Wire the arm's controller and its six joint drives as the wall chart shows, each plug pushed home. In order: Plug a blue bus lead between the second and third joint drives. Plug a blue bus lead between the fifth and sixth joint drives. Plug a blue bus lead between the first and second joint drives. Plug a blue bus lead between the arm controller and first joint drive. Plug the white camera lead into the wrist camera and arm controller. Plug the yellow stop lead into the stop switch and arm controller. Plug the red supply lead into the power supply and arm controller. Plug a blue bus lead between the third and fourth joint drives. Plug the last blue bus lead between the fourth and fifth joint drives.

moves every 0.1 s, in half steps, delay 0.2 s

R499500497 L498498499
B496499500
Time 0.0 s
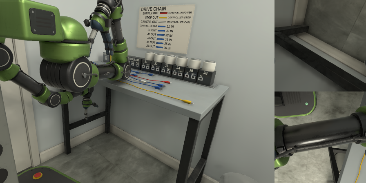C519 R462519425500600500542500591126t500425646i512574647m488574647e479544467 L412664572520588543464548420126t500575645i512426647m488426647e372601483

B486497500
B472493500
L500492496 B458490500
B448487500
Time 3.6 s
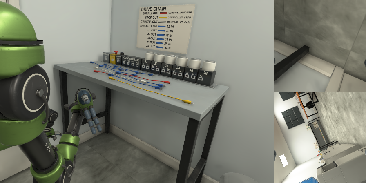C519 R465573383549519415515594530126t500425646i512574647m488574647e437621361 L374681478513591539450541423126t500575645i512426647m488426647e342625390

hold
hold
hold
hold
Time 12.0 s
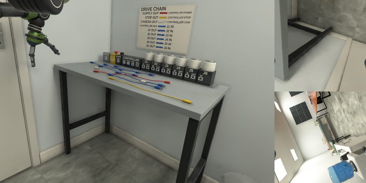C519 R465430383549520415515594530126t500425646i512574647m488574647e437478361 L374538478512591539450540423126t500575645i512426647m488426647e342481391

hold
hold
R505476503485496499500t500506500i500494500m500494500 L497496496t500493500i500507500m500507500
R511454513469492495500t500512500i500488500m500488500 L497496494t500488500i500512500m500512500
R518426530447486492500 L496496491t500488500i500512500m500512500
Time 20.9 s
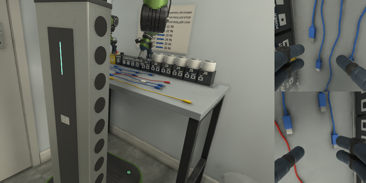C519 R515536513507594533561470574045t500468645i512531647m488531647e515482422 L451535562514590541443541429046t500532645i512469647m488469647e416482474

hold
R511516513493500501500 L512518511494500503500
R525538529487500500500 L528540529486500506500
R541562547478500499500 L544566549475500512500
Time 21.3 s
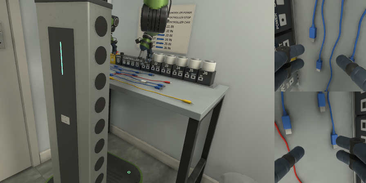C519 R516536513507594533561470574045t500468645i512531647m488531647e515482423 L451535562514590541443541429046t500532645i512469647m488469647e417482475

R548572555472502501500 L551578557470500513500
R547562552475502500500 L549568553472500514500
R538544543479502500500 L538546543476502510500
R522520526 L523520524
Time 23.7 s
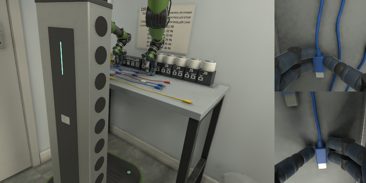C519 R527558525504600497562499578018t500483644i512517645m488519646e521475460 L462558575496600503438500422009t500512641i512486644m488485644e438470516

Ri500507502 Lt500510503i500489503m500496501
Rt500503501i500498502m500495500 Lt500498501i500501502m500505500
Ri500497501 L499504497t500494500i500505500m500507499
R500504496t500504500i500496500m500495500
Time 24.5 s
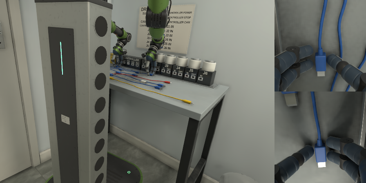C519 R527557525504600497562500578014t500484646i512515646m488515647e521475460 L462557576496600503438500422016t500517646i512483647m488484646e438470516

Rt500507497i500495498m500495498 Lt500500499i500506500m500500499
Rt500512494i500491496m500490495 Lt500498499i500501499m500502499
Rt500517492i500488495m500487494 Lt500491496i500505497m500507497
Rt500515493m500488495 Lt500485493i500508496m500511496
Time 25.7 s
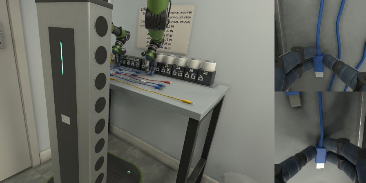C519 R526553524506599509561489578008t500487644i512512646m488513646e518480446 L462553574503599516438514423008t500512644i512488646m488485647e430478500

R548440435533464481500t500514494i500489496m500488495 L571440418522558493500
R560450435523460478500 L583450417514566499500
R563462434513458475500 L588460420510570503500
R562476436504458475500 L592476427502570508500
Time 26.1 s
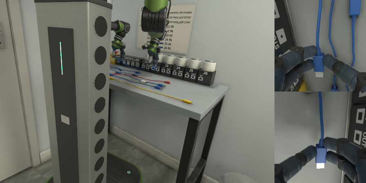C519 R531541515510594532546466582008t500487644i512512646m488514646e515482425 L471541561516594530421530446008t500511644i512488646m488485647e424482484

R560490435496460478500 L595490433498568512500
R559500436488462480500 L598500437496566516500
R560504439484462483500 L600506440492566519500
R559508441481462485500 L598508444490564522500
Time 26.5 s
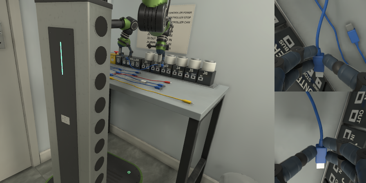C519 R542537504514591538520460589008t500487644i512512646m488514646e512482416 L487537549522595524405526482008t500511644i512488646m488485647e427481484

R558508443477462488500 L597506446489564524500
R557508444473462490500 L596506445487562525500
R555508443471462496500 L596506445488562523500
R558508443466460500500 L595510442491564516500
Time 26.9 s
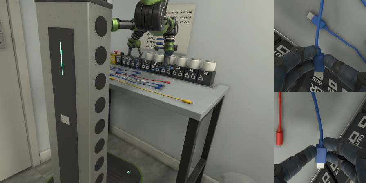C519 R552539494513594531496469595008t500487644i512512646m488514646e510482414 L504539540516598511403514518008t500511644i512488646m488485647e439479488

R559508441463460505500 L597514438495566509500
R561508442460458510500 L596522436496568503500
R553508447461462513500 L589530444496562498500
R538504464472472510500 L567544468497542496500
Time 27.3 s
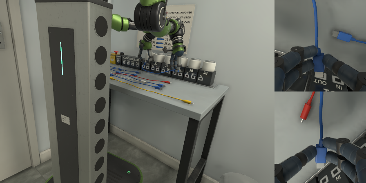C519 R562540484507599515473488596008t500487644i512512646m488514646e511482419 L521541530508600502415506553008t500511644i512488646m488485647e452474488

R519502481 L540548492499522497500
R506500494495494502500i500490496 L516534504
Rt500510496i500493497m500491497 L504516505
hold
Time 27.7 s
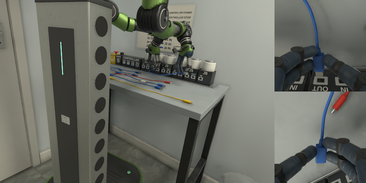C519 R569541478500600500459500591008t500487644i512512646m488514646e513482422 L532548525508600498430507571008t500511644i512488646m488485647e459471489

hold
R498498499
hold
hold
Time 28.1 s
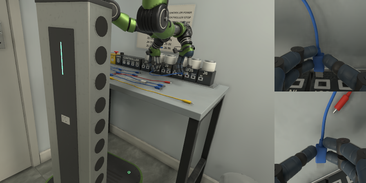C519 R569542478499600500459500591009t500487644i512512646m488514647e513482422 L532550525509600498430507571008t500511644i512488646m488485647e459471489

L497498501
L496500503
hold
hold
hold
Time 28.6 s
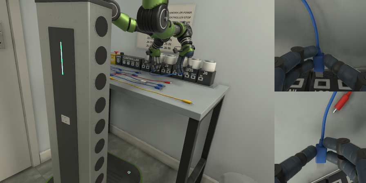C519 R569542478500600500459500591009t500487644i512512646m488514647e513482423 L532550525509600498430507571008t500511644i512488646m488485647e459471489

L502496508497498496500
L505494516496496495500
L508494518
L508496515
L507498513
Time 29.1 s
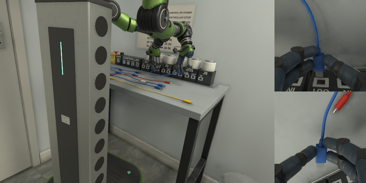C519 R569542478500600500459500591009t500487644i512512646m488514647e513482423 L533549527511599497430510570008t500511644i512488646m488485647e460470490

L506498510
L506498510
L505498507
L505496507
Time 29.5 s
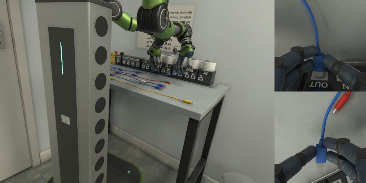C519 R569542478500600500459500591009t500487644i512512646m488514647e513482423 L534549529511599496429510570008t500511644i512487647m488485647e462469491

hold
L502498505
hold
hold
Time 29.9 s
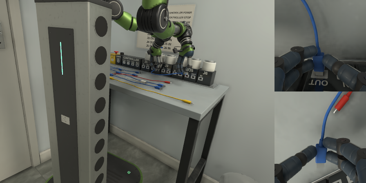C519 R569541478500600500459500591009t500487644i512512646m488514647e513482423 L535549530511599496429510570008t500511644i512487647m488485647e463468492

hold
L504498505
L507498508
L509496512
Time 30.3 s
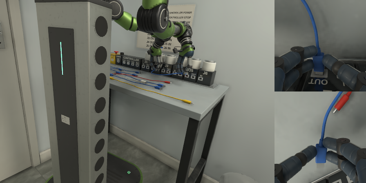C519 R569542478500600500459500591009t500487644i512512646m488514647e513482423 L535549530511599496429510570008t500511644i512487647m488485647e463468492

L510496515
L511496517
L513496518
L516496520
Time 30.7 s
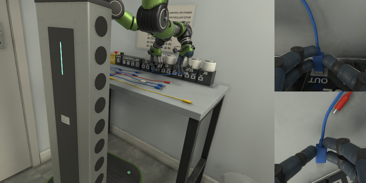C519 R569541478500600500459500591009t500487644i512512646m488514647e514482423 L535549531510599496429510570008t500511644i512487647m488485647e465467493

L515496519
hold
hold
L509496512
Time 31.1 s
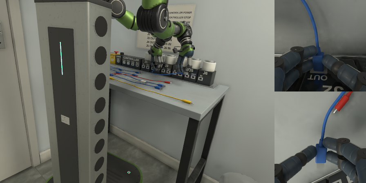C519 R568541478500600500459500591009t500487644i512512646m488514647e514482423 L536549532510599495430510570008t500511644i512487647m488485647e466466494

L506496506
L502498501
L497498496
hold
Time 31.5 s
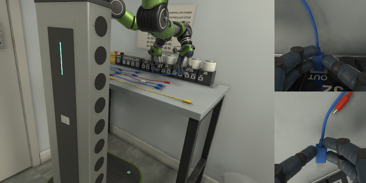C519 R569541478500600500459500591009t500487644i512512646m488514647e514482423 L536549532510599496430510570008t500511644i512487647m488485647e465467493

hold
hold
hold
L501496498t500489495i500509496m500512495
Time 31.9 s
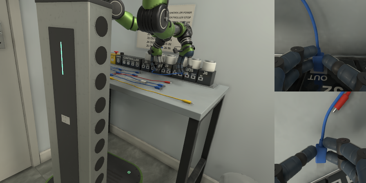C519 R569542478500600500459500591009t500487644i512512646m488514647e514482423 L536549531511599496429510570008t500511644i512487647m488485647e464468493

R495498502500498500500 L502490496t500501499i500498499m500501498
R494498503 L501478494t500516501i500486500m500489499
R492498507500496500500 L496466491500498500500t500520501i500482500m500484499
R486500513503492499500 L474456486500494500500t500520501i500482501m500484501
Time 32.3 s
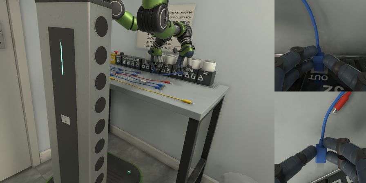C519 R568542478499600500458500591009t500487644i512512646m488514647e513482423 L536548531511599497429510570014t500515645i512485646m488484646e464468492

R478500524503488499500 L447456485502488501500t500510500i500490500m500491500
R457500550505476498500 L409468501501472503500t500503500i500496500
R440500574507464499500 L379482523502456505500m500499500
R426500592509454500500 L360494541501444507500
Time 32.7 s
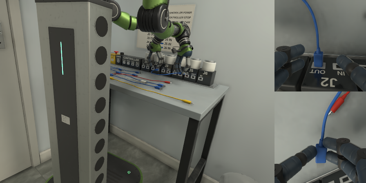C519 R565542482500600501452499588009t500487644i512512646m488514647e514482423 L530541529511599498425509565047t500533645i512469647m488469646e456473490

R422502599510452503500i500492497 L354500548501438507500
R422502599510452503500t500512495i500491497m500489496 L354502548504438497500
R425502598512452504500t500514494i500490496m500488495 L355502547507438490500
R426506596512452504500i500489496m500487495 L354502544510440485500
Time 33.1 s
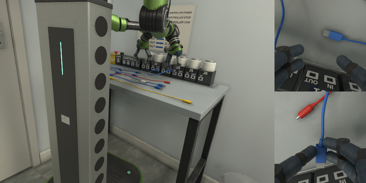C519 R553542499498600505430495572009t500487644i512512646m488514647e515482426 L506540537509600502407507536046t500532645i512469647m488469647e441478489

R432512593510456503500 L361500543512442486500
R457530572507468504500 L388500535508452489500
R484540551505482503500 L423500525506468494500
R500534525 L459500512503482499500
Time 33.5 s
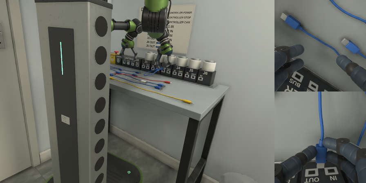C519 R542545514495599509415491551008t500488644i512512646m488514647e516482433 L483541545515598512401515504046t500532645i512469647m488469647e425482483

R504520509502498501500
Rt500512495i500491496m500489496
Rt500509496i500493497m500491496
hold
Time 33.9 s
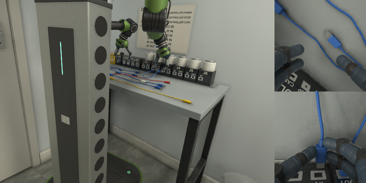C519 R542549518494599510413489548008t500487644i512512646m488514647e517482436 L478541546515598514401515497046t500532645i512469647m488469647e423482481

hold
R506498506500502500500m500491497
R512496511498504499500
R516496517
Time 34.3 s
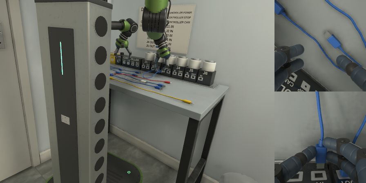C519 R542549518494599510413489548009t500487644i512512646m488514646e517482436 L478541546514598514401515497046t500532645i512469647m488469647e423482481

R514498517
R512500516
R509498512
R507498508
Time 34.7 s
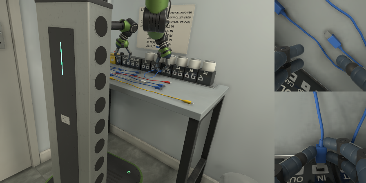C519 R545549521494599510414490550009t500487644i512512646m488514647e518481440 L478541546514598514401515497046t500532645i512469647m488469647e423482481

R505498507
R505498507t500510496i500492497m500490496
Rt500512495i500490496m500489495
Rt500513494i500489496m500487495
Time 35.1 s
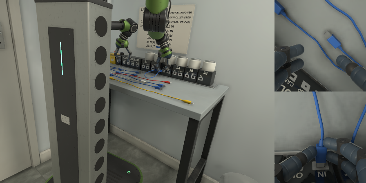C519 R545549522494599509414490550009t500487644i512513646m488514647e518481442 L478541546514598514401515497046t500532645i512469647m488469647e423482481

Rt500514494
hold
hold
hold
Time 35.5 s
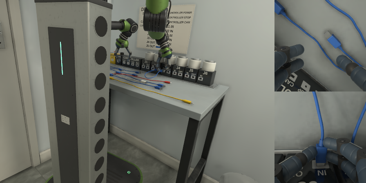C519 R546549522494599509414490550008t500488644i512513646m488514647e518481442 L478541546514598514401515497046t500532645i512469647m488469647e423482481

R503498504
R505498507
R508496511
R511496513
R512496516
R514496517
